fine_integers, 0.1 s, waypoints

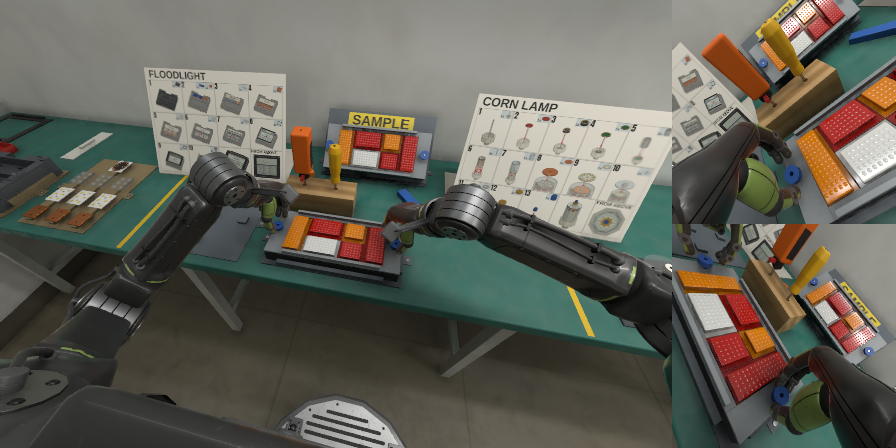R 469 -41 56, 0 0 -100, 86 51 0, 18, tips 15 30 124, 24 63 125, 6 63 125, -10 43 56, -22 42 51. L 469 237 70, -1 0 -100, -100 1 1, 37, tips 15 -21 124, 24 -73 126, 6 -73 125, -10 -40 66, -22 -39 60. Base. Head 12 48. Camera 99 17 512, 65 14 -74, 21 -98 0
46928,-4108,5645,15584,27264,-12,1811,1533,3008,12424,2366,6300,12475,590,6339,12501,-1015,4277,5560,-2192,4188,5086,46876,23704,7006,22002,-22304,-49,3666,1504,-2118,12450,2358,-7293,12556,627,-7275,12542,-1010,-4044,6611,-2162,-3926,5966,0,0,0,2104,8388

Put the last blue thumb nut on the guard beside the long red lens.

46935,-4067,5608,15704,27185,0,260,1545,4235,12106,2288,5861,12359,574,5808,12296,-969,4142,5662,-2100,4010,5275,46771,23832,6742,21872,-22507,-56,3719,1517,-2122,12452,2354,-7144,12557,625,-7304,12539,-1026,-4050,6616,-2116,-3933,6000,-26,16,6,2110,8386
